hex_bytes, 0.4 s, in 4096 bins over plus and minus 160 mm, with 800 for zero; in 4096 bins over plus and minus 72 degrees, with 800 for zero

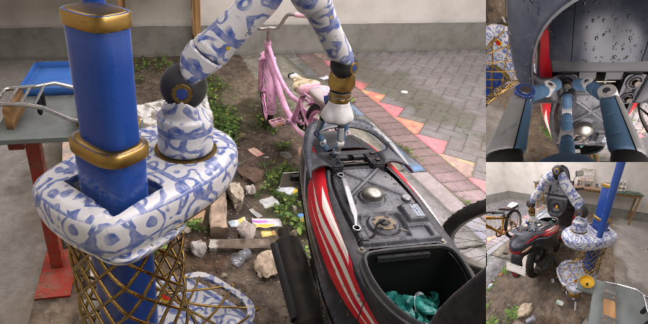R 279 641 1242, 0 100 0, 94 0 -35, 20, tips 0 -18 147, 16 9 146, -16 9 146. Base. Camera 705, 1 49 87, 100 -3 0

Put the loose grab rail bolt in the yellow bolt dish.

7FC80080780A7F7DB5DBB800800800800800800800800800800800800
